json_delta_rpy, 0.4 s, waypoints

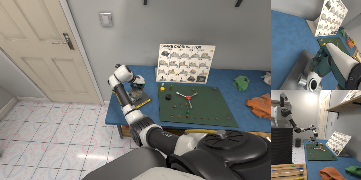R 540 -278 99, 0 1 -100, 16 -99 -1, 4, tips 17 33 107, 18 61 108, 7 43 74, -10 40 66, -22 39 60. Base. Head -26 49. Camera 69 -36 694, 58 -28 -76, -43 -90 0

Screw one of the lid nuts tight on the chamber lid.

{"arm": {"position": {"x": 1.2, "y": -2.8, "z": 0.0}, "rotation": {"roll": -0.5, "pitch": -0.1, "yaw": 30.0}, "grip": 0.00, "thumb": {"thumb_x": 0.0, "thumb_y": 2.5, "thumb_z": -0.5}, "index": {"index_x": 0.8, "index_y": -5.2, "index_z": -1.0}, "middle": {"middle_x": 0.0, "middle_y": 0.1, "middle_z": -0.5}, "ring": {"ring_x": 0.0, "ring_y": 0.0, "ring_z": 0.1}, "little": {"little_x": 0.2, "little_y": 0.0, "little_z": 0.1}}, "head": {"pan": 0.1, "tilt": 0.0}}
